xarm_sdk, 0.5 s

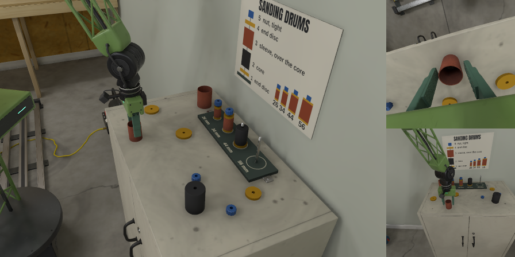R 720 -11 36, 0 0 -100, -55 84 0, 58. Base. Camera 1049 -810 656, -13 80 -59, 98 17 1
arm.set_servo_cartesian([719.8, -11.4, 35.7, -180.0, -0.1, -146.9])
arm.set_gripper_position(472)
base.move(0.0, 0.0, 0.0)

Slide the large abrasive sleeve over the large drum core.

arm.set_gripper_position(333)
